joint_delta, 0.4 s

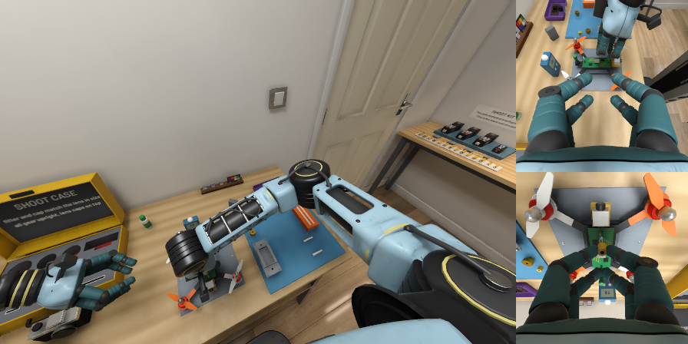R joints 76 13 -101 108 57 -83 10, 383 30 893, 26 0 -97, 1 100 0, 7, tips 19 -11 131, 19 12 131, -19 6 130, -19 -6 130. L joints 56 81 -73 113 131 -57 9, 394 194 989, -2 -79 -62, -100 2 0, 26, tips 19 21 131, 19 -21 131, -19 -21 131, -19 21 131. Torso joints 748. Base. Camera 129 -34 1456, 67 -32 -67, -42 -91 0

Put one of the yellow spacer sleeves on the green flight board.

R482497483486477517503493t500506498i500490496m500493497r500507497 L500500500500500500500499t500500500i500500500m500499500r500501500 B500500500
